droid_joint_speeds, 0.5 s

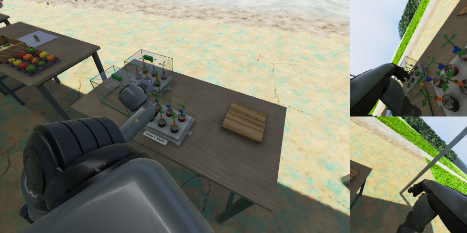R joints 60 93 -18 118 92 -93 44, 513 -304 1390, 0 0 -100, 100 0 0, 96, tips 17 -13 122, 29 106 123, 6 107 125, -18 107 121. L joints -35 19 21 132 -8 -60 18, 324 570 1013, 1 47 -88, -85 -46 -25, 78, tips 17 -2 124, 28 -96 125, 6 -98 125, -13 -40 66. Torso joints 767. Base. Head 52 50. Camera 98 60 1517, 40 50 -77, 78 -62 0

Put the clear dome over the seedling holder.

[0.00, 0.00, 0.00, 0.00, 0.00, 0.00, 0.00, 0.00, 0.000, 0.000, 0.000, 0.000, 0.000, 0.000, 0.000, 0.000, 0.000, 0.000, 0.000, 0.000, -0.01, 0.43, 0.50, -0.27, 1.05, -0.02, -0.31, 0.54, 0.001, -0.020, 0.001, -0.003, 0.035, 0.001, 0.000, 0.037, 0.000, 0.000, 0.000, 0.000, 0.000, 0.000, 0.000, 0.000, 0.00, 0.00]
